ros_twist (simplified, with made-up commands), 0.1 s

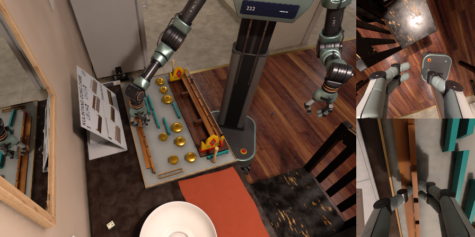R 443 -527 787, 0 0 -100, -50 87 0, 7, tips 0 -13 146, 12 11 147, -12 11 147. L 341 299 967, 0 4 -100, 0 -100 -4, 23, tips 0 20 146, 12 -19 146, -12 -19 147. Base. Camera 1174 -163 1800, -62 -13 -77, -21 98 0

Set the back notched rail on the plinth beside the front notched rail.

right_twist: {linear: {x: -0.007, y: 0.008, z: 0.099}, angular: {x: 0.00, y: 0.01, z: -0.17}}
right_gripper: {position: 0.000}
right_thumb: {thumb_x: 0.000, thumb_y: 0.058, thumb_z: -0.040}
right_index: {index_x: 0.000, index_y: -0.048, index_z: -0.030}
right_middle: {middle_x: 0.000, middle_y: -0.050, middle_z: -0.026}
left_twist: {linear: {x: 0.000, y: 0.000, z: 0.000}, angular: {x: 0.00, y: 0.00, z: 0.00}}
left_gripper: {position: 0.023}
left_thumb: {thumb_x: 0.000, thumb_y: 0.000, thumb_z: 0.000}
left_index: {index_x: 0.000, index_y: 0.000, index_z: 0.000}
left_middle: {middle_x: 0.000, middle_y: 0.000, middle_z: 0.000}
cmd_vel: {linear: {x: 0.000, y: 0.000}, angular: {z: 0.00}}
